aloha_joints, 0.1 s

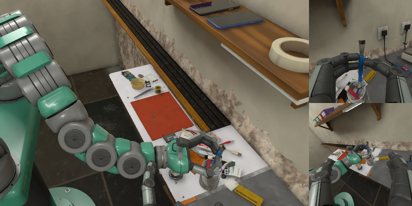R joints 37 11 24 21 27 29 -12, 542 -476 302, 59 75 -30, 69 -66 -28, 126, tips 0 -75 146, 12 74 147, -12 74 147. L joints -47 20 -12 21 73 -21 47, 698 -342 203, 99 -10 -5, -11 -96 -24, 5, tips 0 13 129, 12 -10 130, -12 -9 131. Camera 432 -730 761, 16 74 -65, 98 -22 0
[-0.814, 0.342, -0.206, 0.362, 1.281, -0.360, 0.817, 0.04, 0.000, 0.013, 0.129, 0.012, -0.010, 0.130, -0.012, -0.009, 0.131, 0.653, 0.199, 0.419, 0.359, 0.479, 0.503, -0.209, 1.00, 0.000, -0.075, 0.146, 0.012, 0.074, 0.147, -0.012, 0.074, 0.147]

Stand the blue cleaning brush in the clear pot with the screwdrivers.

[-0.802, 0.351, -0.215, 0.365, 1.269, -0.365, 0.883, 0.00, 0.000, 0.008, 0.127, 0.012, -0.007, 0.129, -0.012, -0.005, 0.128, 0.653, 0.199, 0.419, 0.359, 0.478, 0.503, -0.209, 1.00, 0.000, -0.075, 0.146, 0.012, 0.074, 0.147, -0.012, 0.074, 0.147]
